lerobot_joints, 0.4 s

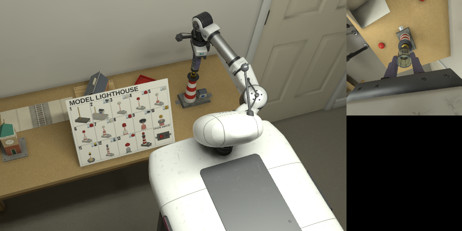R joints 61 107 -76 77 -76 108 -59, 765 -199 257, -1 0 -100, 98 -20 -1, 33. Torso joints 632. Base. Camera -363 426 1548, 55 -27 -79, -35 -94 7
{"j1.pos": 61.0, "j2.pos": 106.9, "j3.pos": -75.7, "j4.pos": 76.6, "j5.pos": -75.8, "j6.pos": 108.0, "j7.pos": -58.5, "grip.pos": 30, "t1.pos": 632.2, "forward.pos": 0.0, "left.pos": 0.0, "turn_left.pos": 0.0}

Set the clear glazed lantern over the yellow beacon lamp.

{"j1.pos": 60.8, "j2.pos": 106.6, "j3.pos": -75.9, "j4.pos": 76.4, "j5.pos": -76.4, "j6.pos": 107.4, "j7.pos": -59.2, "grip.pos": 26, "t1.pos": 632.2, "forward.pos": 0.0, "left.pos": 0.2, "turn_left.pos": 0.0}
